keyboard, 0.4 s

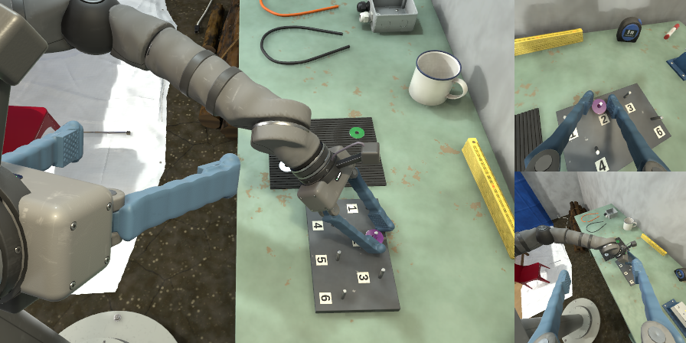R -99 279 212, 25 62 74, 95 -3 -30, 124. L 177 657 335, 63 69 -34, -47 0 -88, 28. Camera 692, -3 82 58, 100 3 0

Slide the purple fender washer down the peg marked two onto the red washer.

L> f2 z10
